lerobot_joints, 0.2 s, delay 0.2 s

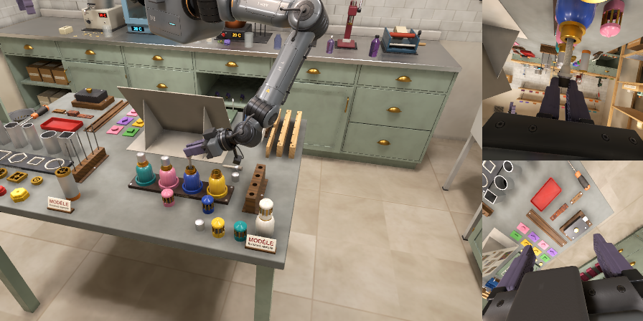R joints -12 137 12 102 -73 43 119, 425 -459 492, 0 0 -100, 0 -100 0, 94. L joints 78 104 -132 108 1 45 42, 299 407 176, 49 -77 -41, 85 53 0, 15. Torso joints 754. Base. Camera 768 1131 751, -56 -58 -59, -72 69 0
{"right_j1.pos": -12.3, "right_j2.pos": 136.9, "right_j3.pos": 12.1, "right_j4.pos": 101.5, "right_j5.pos": -73.3, "right_j6.pos": 43.2, "right_j7.pos": 118.7, "right_grip.pos": 100, "left_j1.pos": 78.3, "left_j2.pos": 104.1, "left_j3.pos": -132.1, "left_j4.pos": 107.7, "left_j5.pos": 0.9, "left_j6.pos": 44.5, "left_j7.pos": 41.6, "left_grip.pos": 16, "t1.pos": 753.8, "forward.pos": 0.0, "left.pos": 0.0, "turn_left.pos": 0.0}

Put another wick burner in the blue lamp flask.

{"right_j1.pos": -12.3, "right_j2.pos": 136.8, "right_j3.pos": 12.1, "right_j4.pos": 101.6, "right_j5.pos": -73.2, "right_j6.pos": 43.2, "right_j7.pos": 118.7, "right_grip.pos": 100, "left_j1.pos": 69.2, "left_j2.pos": 93.6, "left_j3.pos": -136.3, "left_j4.pos": 100.8, "left_j5.pos": 20.6, "left_j6.pos": 43.7, "left_j7.pos": 48.0, "left_grip.pos": 11, "t1.pos": 754.5, "forward.pos": -0.1, "left.pos": 0.2, "turn_left.pos": 0.0}
